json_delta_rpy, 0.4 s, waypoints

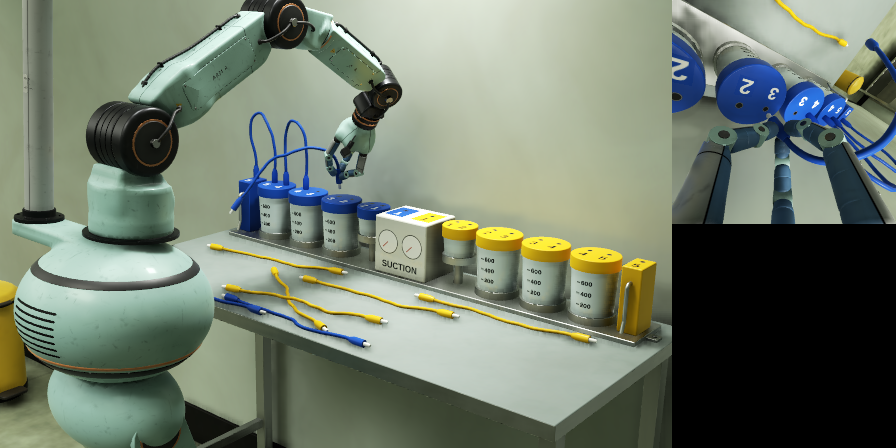R 649 107 204, 7 54 -84, 4 84 55, 9, tips 0 -16 143, 11 3 146, -10 3 145. Base. Camera -971 -1304 676, 72 63 -27, 66 -75 0

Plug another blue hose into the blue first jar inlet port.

{"arm": {"position": {"x": 0.2, "y": -0.7, "z": -6.1}, "rotation": {"roll": -0.2, "pitch": 2.5, "yaw": 0.2}, "grip": 0.12, "thumb": {"thumb_x": 0.0, "thumb_y": 17.6, "thumb_z": -10.4}, "index": {"index_x": -31.7, "index_y": -15.2, "index_z": -25.1}, "middle": {"middle_x": 29.8, "middle_y": -14.8, "middle_z": -24.0}}, "base": {"forward": -0.2, "left": -0.1, "turn_left": 0.0}}
